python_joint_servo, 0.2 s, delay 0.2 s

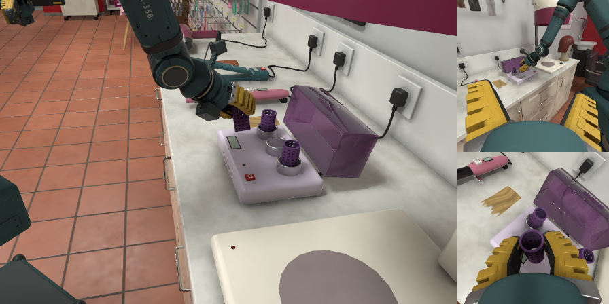R joints 8 23 -15 126 17 -29 123, 555 -381 989, 72 -29 -63, 0 -91 42, 32. L joints 12 22 -1 120 67 78 27, 460 98 1142, 2 -100 -7, -98 -1 -18, 87. Torso joints 114. Camera -20 -707 1304, 72 43 -54, 53 -85 3
right.servo_j([0.145, 0.408, -0.253, 2.207, 0.290, -0.512, 2.142])
right.gripper.move(0.032)
left.servo_j([0.202, 0.381, -0.026, 2.099, 1.161, 1.367, 0.475])
left.gripper.move(0.087)
torso.move(0.114)

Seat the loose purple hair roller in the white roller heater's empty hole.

right.servo_j([0.255, 0.429, -0.163, 2.192, 0.282, -0.641, 2.401])
right.gripper.move(0.027)
